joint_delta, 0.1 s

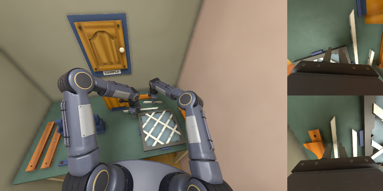R joints -8 81 24 43 -51 64 -60, 667 -7 49, 14 1 -99, -98 -11 -14, 23. L joints -1 48 13 98 -43 47 -55, 483 119 81, 0 0 -100, 99 -14 0, 23. Torso joints 576. Base. Camera 54 9 769, 67 7 -74, 11 -99 0

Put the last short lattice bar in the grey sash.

R503506501496500496494500 B500500500
